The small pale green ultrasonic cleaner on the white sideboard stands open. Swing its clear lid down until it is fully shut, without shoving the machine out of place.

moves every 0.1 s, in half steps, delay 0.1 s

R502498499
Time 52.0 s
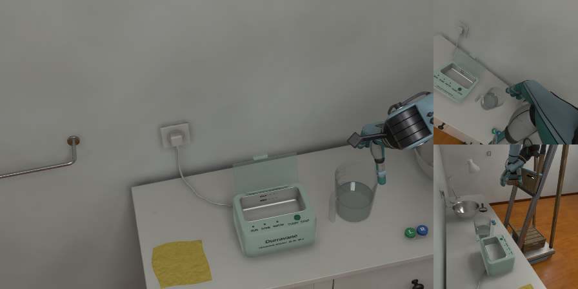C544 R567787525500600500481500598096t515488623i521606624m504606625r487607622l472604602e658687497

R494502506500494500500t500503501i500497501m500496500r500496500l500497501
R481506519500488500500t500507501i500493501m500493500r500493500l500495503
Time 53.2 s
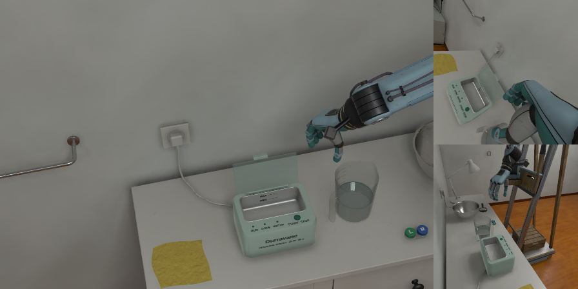C544 R541798549501600500432501573056t516514624i521583625m504586625r488587622l473586610e644697513

R417544577501446502500
R417546575499446503500
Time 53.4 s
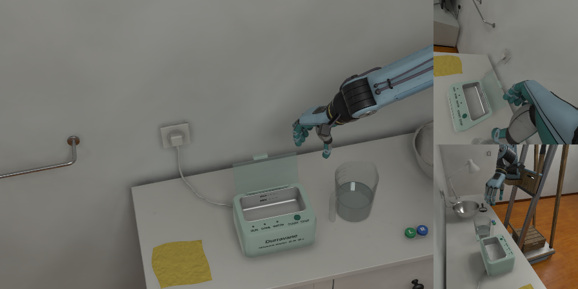C544 R535801555501600500422501563062t515509625i521586625m504586625r488587622l473586610e640701520

R417548575499446503500
R417550575499444503500
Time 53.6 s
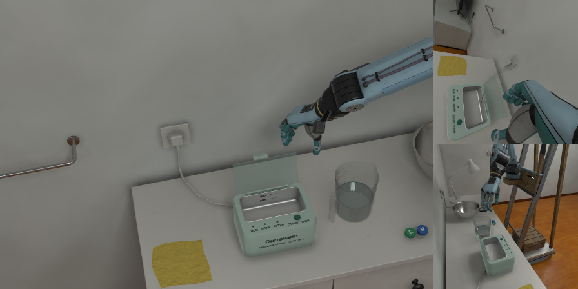C544 R528805561501600500414501551064t515508625i521586625m504586625r488587622l473586610e637708530

R419552574499444503500
R422556573499446503500
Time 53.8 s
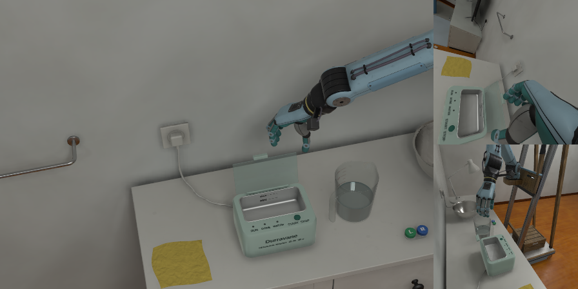C544 R522809566501600500407501537064t515508625i521586625m504586625r488587622l473586610e635716541

R428558569499448504500
R435560565499450503500
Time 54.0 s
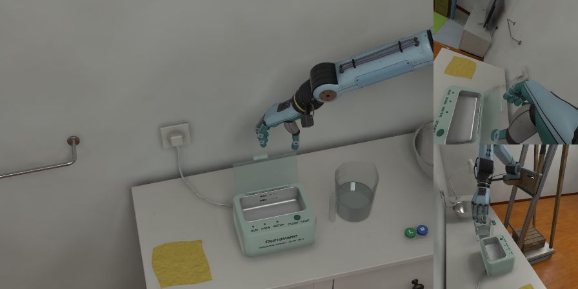C544 R515814572501600500403501523064t515508625i521586625m504586625r488587622l473586610e632728551

R444558555499456503500
R456556546501462502500
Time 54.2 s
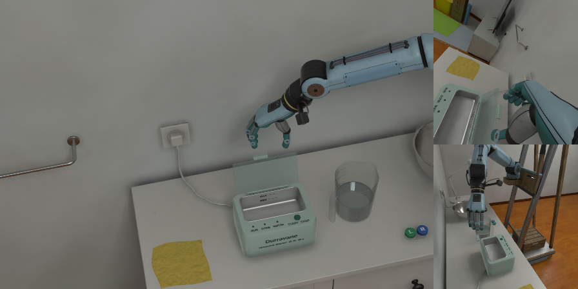C544 R510818577501600500401501510064t515508625i521586625m504586625r488587622l473586610e630741559

R467548534501470502500
R478536522501478502500
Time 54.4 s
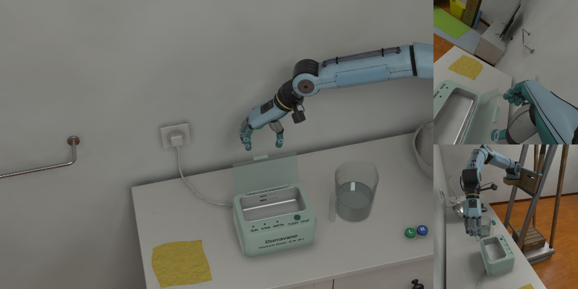C544 R506823581501600500400501500064t515508625i521586625m504586625r488587622l473586610e626753562

R487524512501486502500
hold
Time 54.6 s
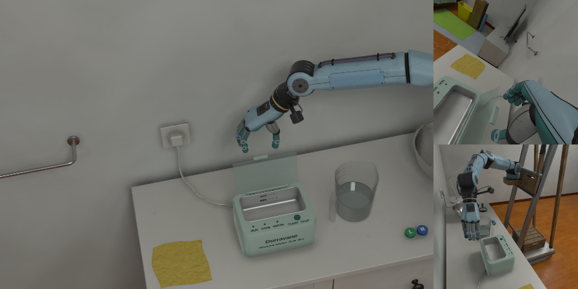C544 R504826583500600500400500494064t515508625i521586625m504586625r488587622l473586610e623760562

R501504502500496500500
R502498499500498500500
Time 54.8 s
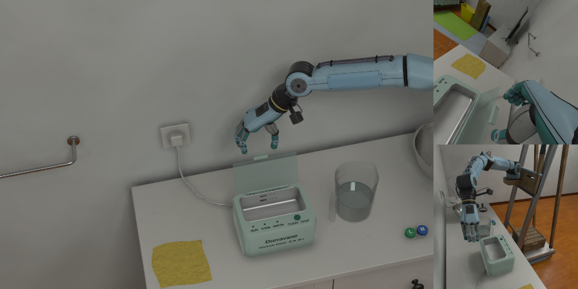C544 R504827583500600500400500492064t515508625i521586625m504586625r488587622l473586610e622763562

hold
hold
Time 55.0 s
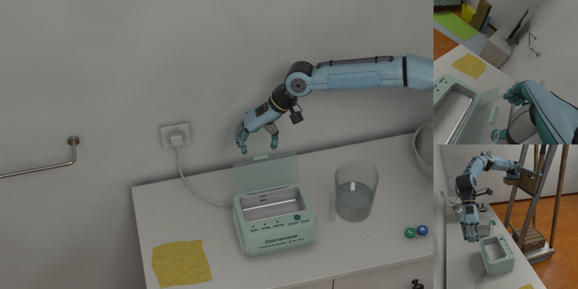C544 R504827583500600500400500491064t515508625i521586625m504586625r488587622l473586610e622764562

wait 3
R503494497
hold
hold
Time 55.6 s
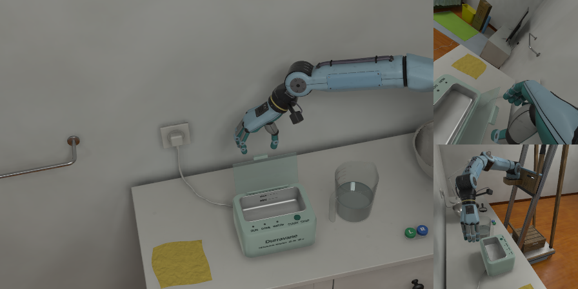C544 R504827583500600500400500491064t515508625i521586625m504586625r488587622l473586610e622764562

hold
hold
R505516494t500503500i500496500m500496500r500497500l500501499
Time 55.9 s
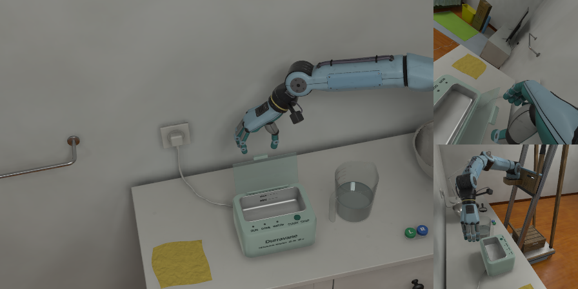C544 R504827583500600500400500491064t515508625i521586625m504586625r488587622l473586610e622763562

R506532492t500506500i500493500m500493500r500493500l500498499
R506540492t500509500i500490500m500490500r500490500l500495499
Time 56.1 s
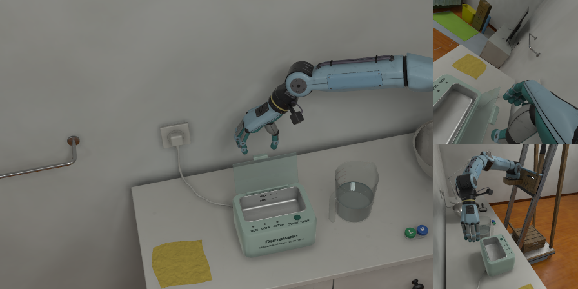C544 R504828583500600500400500491060t515509625i521584625m504584625r488585622l473585610e622763562

R503534497t500510500i500490500m500490500r500489500l499495499
R503520497t500510500i500490500r500489500
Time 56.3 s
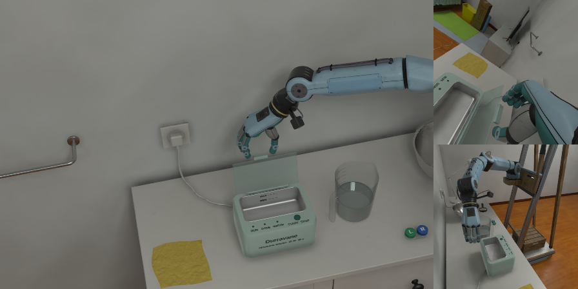C544 R505831582500600500400500491048t515515625i521578625m504578625r488579622l473580611e622764562

Rt500505500i500495500m500495500r500495500l499496499
R503498491t500503500i500499500m500496500r500497500l500498499
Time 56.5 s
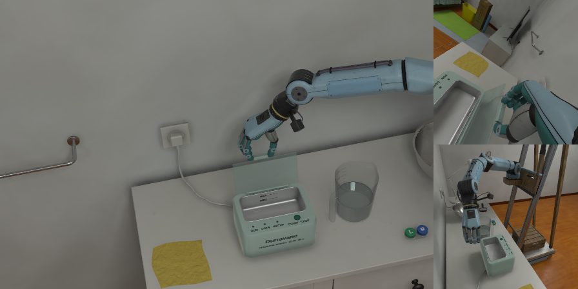C544 R505833582500600500400500491038t515520625i521572626m504573625r488572622l473578610e622765563

R507494481i500498499m500500499r500496500l500496500e511490507
R509490463t501504499i500496499m500500499l500494500
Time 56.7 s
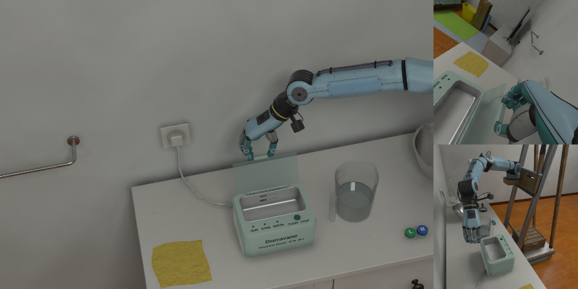C544 R505833582500600500400500491037t515520625i521573626m504571625r488571622l472576609e622765563

R512490446t501503499m500501500l500493500
R515492428t501504499i500495500m500498500r500497500l500494500
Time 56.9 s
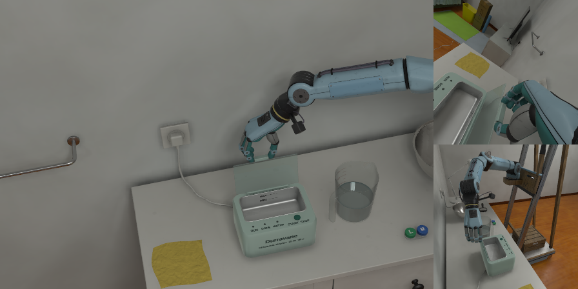C544 R505833580500600500400500491036t515521624i521573625m504571625r488568622l472572609e623764563

R519500414t501505499
R520514405
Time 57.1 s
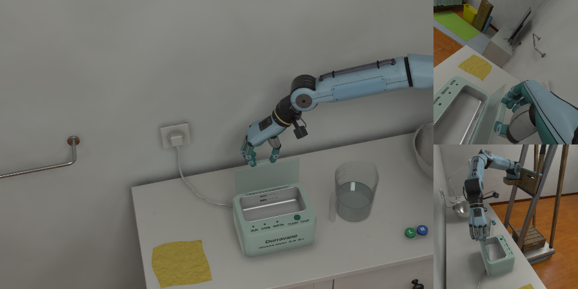C544 R506832574500600500400500491036t515520624i521572625m504571625r488566622l472568609e625760563

R523528400t501506499
R522546403t500506499
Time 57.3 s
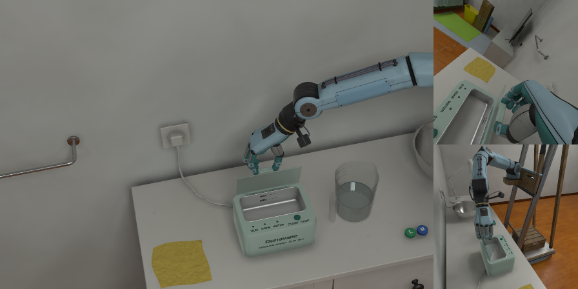C544 R507833567500600500400500491035t515520624i521572626m504570625r488565622l472567609e626755563

R522560409
R518572423
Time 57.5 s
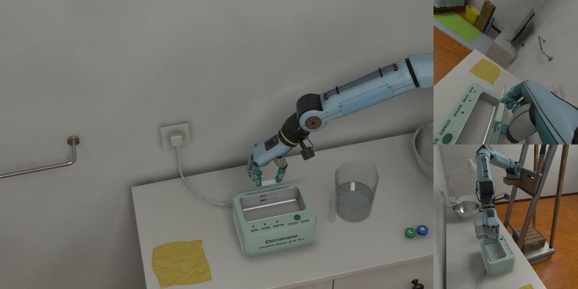C544 R509837559500600500400500492035t515521624i521572626m504570625r488565622l472567609e625752561

R515578436
R510576453
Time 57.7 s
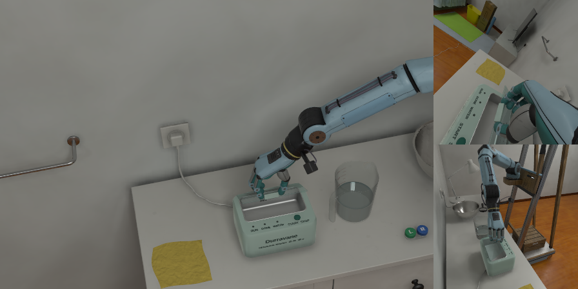C544 R510843553500600500400500492035t515521624i521572626m504570625r488565622l472567609e624750558

R509570468t500504500
R506556479
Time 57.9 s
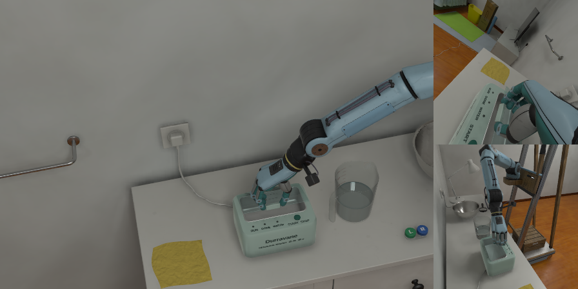C544 R511849550500600500400500491035t515521624i521572626m504570625r488565622l472567609e622750556

R505540488
R504524492
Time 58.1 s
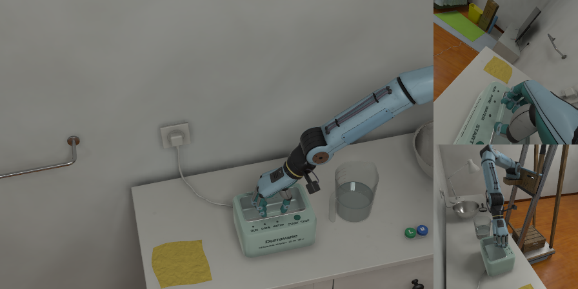C544 R511854548500600500400500491035t515521624i521572626m504570625r488565622l472567609e620752555

hold
hold
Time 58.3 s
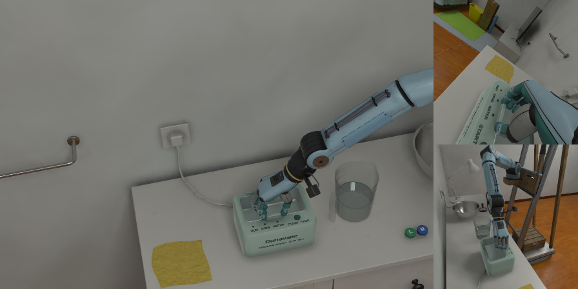C544 R511856548500600500400500491035t514521624i521572626m504570625r488565622l472567609e619753555

hold
R501496497t501503499i500497499
R501490497t500501500i500499500
R501474497t500499500i500501500
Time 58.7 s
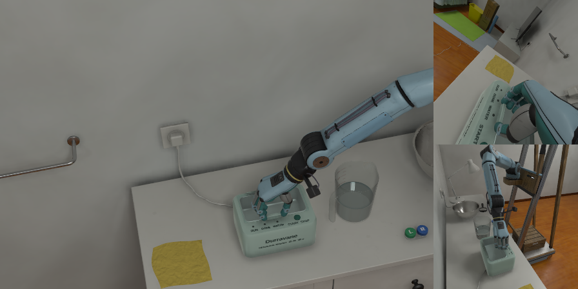C544 R511856548500600500400500491035t514521624i521572626m504570625r488565622l472567609e619753555

R501454497m500501500r500501500l500501500e514478504
R503420495t500499500i500501500m500502500r500502500l500502500e522458503
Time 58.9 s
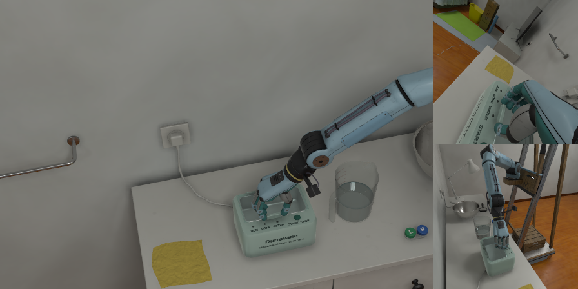C544 R511854548500600500400500491037t514519624i521573626m504570625r488565622l472567609e619753554

R503394491t500499500i500502500m500503500r500503500l500503500e527442498
R505378482t501496500i500505500m500506500r500509500l500509500e529430491
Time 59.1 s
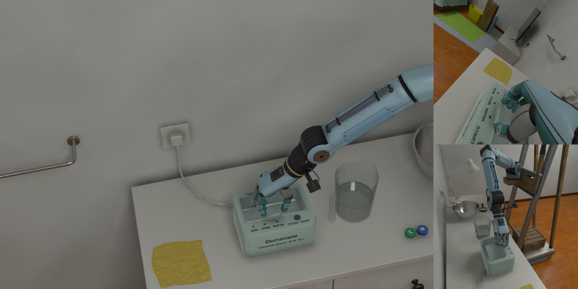C544 R511849547500600500400500491038t514519624i521573626m504571625r488567622l472569609e621750555

R507384477t501493500i500507500m500509501r500512500l501512500e528432489
R508416479t501491500i500509500m500511501r500513500l500515500e522450491
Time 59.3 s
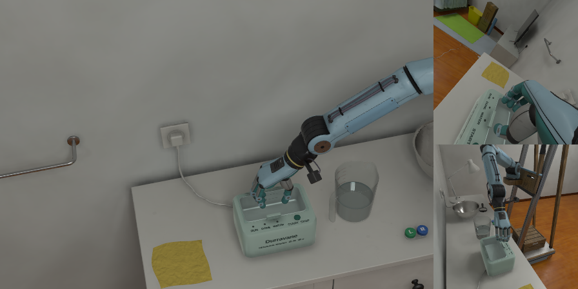C544 R511839546500600500400500491044t515517624i521576626m504575625r488572622l472574610e623745554

R507452487t500490500i500510500m500511500r500514500l500513499e513472494
Rt500491500i500509500m500509500r500511500e506490498
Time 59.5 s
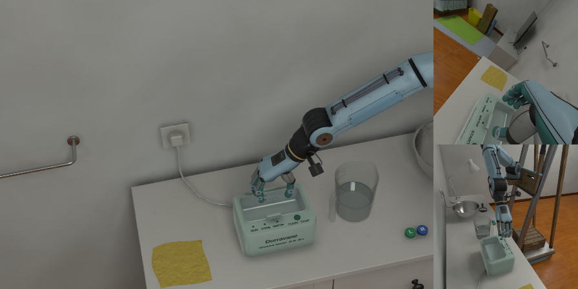C544 R512832545500600500400500491056t515511624i521582626m504582626r488581622l472585610e625740553

Rl501503500
hold
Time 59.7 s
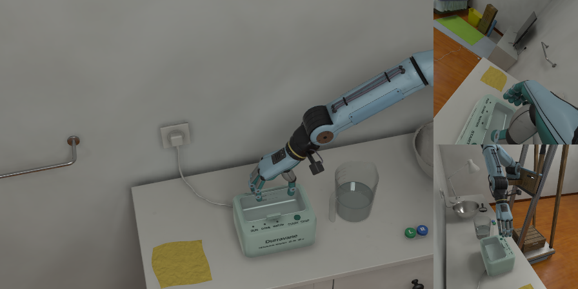C544 R512831544500600500400500491068t515506625i521588626m504588625r488588622l472589609e626739553

Rl500501500
Rl500502500
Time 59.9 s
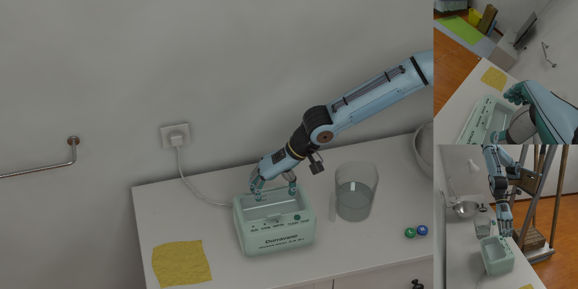C544 R512831544500600500400500491070t515504624i521589626m504589626r488589622l473590609e626739553

hold
hold
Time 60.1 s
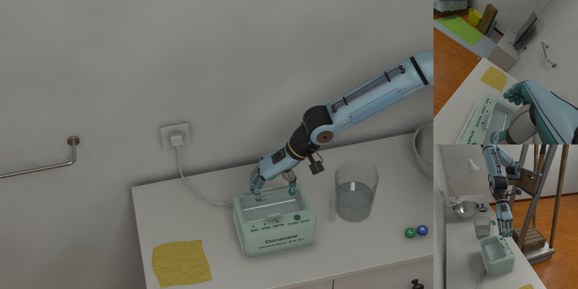C544 R512831544500600500400500491071t515504624i521589626m504589626r488589622l473591609e626739553

hold
hold
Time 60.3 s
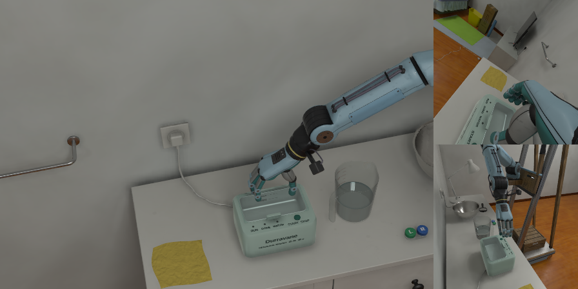C544 R512831544500600500400500491071t515504624i521589626m504589626r488589622l473590609e626739553

hold
hold
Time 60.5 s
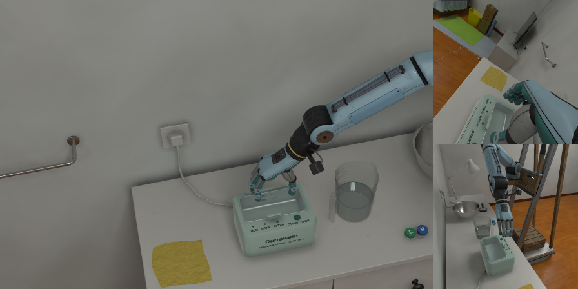C544 R512831544500600500400500491071t515504624i521589626m504589626r488589622l473590609e626739553

done
